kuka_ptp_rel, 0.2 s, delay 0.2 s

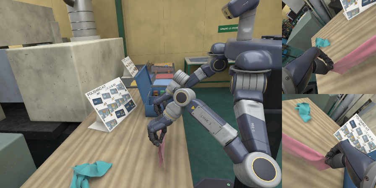R joints 2 53 -65 107 18 -113 70, 422 33 162, -2 0 -100, 100 -1 -2, 0, tips 14 37 125, 21 52 126, 3 50 127, -13 47 122, -27 49 109. L joints 75 51 -75 125 42 -92 30, 421 260 159, -3 0 -100, -100 0 3, 0, tips 15 -38 125, 22 -51 126, 8 -51 126, -12 -47 122, -28 -48 109. Torso joints 597. Base. Camera 363 849 603, 18 -92 -35, -98 -17 -8

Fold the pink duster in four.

R: PTP_REL {A1 4.42, A2 -1.35, A3 -0.38, A4 3.53, A5 0.58, A6 -0.53, A7 -1.98}
L: PTP_REL {A1 -4.72, A2 1.02, A3 -0.89, A4 1.26, A5 -1.55, A6 -2.63, A7 5.45}
